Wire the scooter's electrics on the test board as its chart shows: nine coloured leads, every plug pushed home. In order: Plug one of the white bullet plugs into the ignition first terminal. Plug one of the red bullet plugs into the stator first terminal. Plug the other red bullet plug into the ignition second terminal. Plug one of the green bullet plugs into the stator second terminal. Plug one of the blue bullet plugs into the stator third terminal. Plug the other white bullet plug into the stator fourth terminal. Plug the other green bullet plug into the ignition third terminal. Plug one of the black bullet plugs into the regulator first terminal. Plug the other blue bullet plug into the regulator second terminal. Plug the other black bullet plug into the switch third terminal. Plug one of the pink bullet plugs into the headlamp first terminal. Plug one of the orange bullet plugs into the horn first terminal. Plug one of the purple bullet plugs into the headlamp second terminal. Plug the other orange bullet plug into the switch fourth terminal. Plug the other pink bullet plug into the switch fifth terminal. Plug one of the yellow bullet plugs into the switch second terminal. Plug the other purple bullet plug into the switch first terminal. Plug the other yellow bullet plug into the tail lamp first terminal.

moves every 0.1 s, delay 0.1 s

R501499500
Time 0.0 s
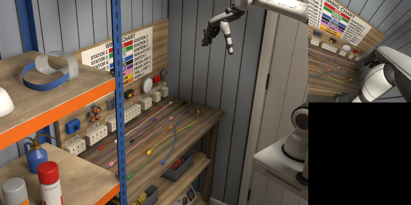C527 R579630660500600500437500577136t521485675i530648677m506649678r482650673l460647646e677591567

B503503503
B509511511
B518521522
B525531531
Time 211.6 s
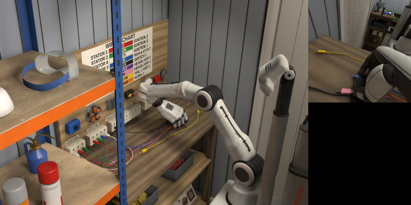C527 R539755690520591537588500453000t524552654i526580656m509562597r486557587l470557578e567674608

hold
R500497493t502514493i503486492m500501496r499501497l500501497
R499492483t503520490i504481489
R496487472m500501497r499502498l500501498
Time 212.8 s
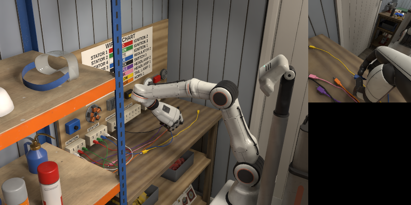C527 R524738654503590543597507479000t524553654i527580657m510564590r486561579l469559572e579657583

R464486465499476507500
R463489469498475507500
R463492473498475507500
R462494477498475508500
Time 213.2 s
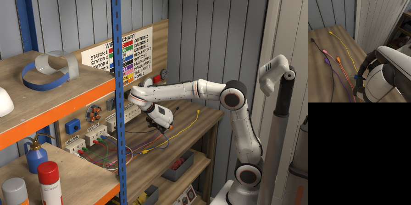C527 R507732638479590539598516514000t524553654i527580657m510564590r486561579l469559572e586654574

R462497481497475508500
R462500486496474508500
R463502491496474507500
R464505500495475507500
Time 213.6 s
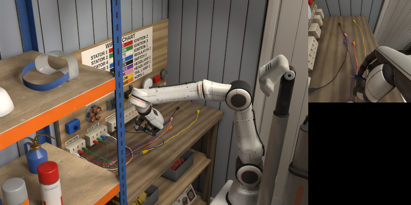C527 R489731628458588524584527548000t524553654i527580657m510564590r486561579l469559572e590652571

R464510511495475507500
R469514526495477506500
R476516540496481505500
R484515546497487504500
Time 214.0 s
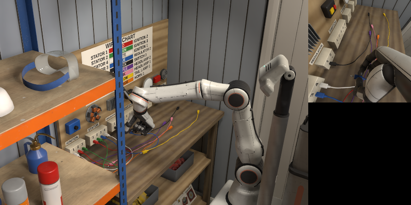C527 R473735631447585500559536572000t524553654i527580657m510564590r486561579l469559572e588653573

R491512545499494503500
R496508538
R498506531
R500504522
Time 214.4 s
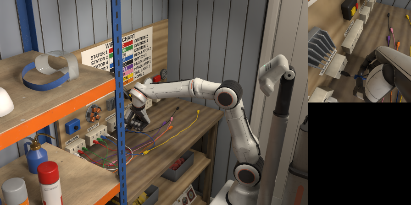C527 R467741648446583491549541577000t524553654i527580657m510564590r486561579l469559572e581656580

hold
R502500503
hold
hold
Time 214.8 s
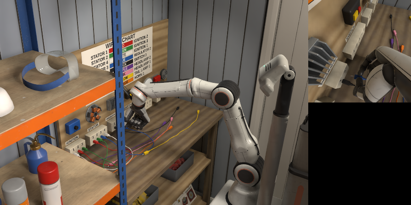C527 R466742653445583491549540577000t524553654i527580657m510564590r486561579l469559572e579657583

hold
R501499501500501500500
R499499502499504499500
R497499502498507498500
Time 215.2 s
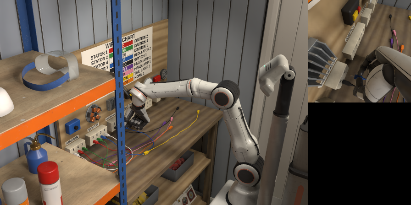C527 R466742654445583492550540577000t524553654i527580657m510564590r486561579l469559572e579657583

R496499503499507498500
R496499503499505499500
R496499503499503499500
R497499503
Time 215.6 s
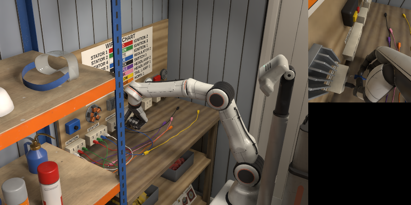C527 R464742655447584495558541571000t524553654i527580657m510564590r486561579l469559572e575660584

R497499502
R497499502
R498499502
R498499502
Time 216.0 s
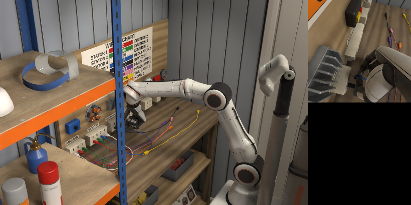C527 R463742656447585495559540570000t524553654i527580657m510564590r486561579l469559572e572661586

R498499502
hold
hold
R500498500
hold
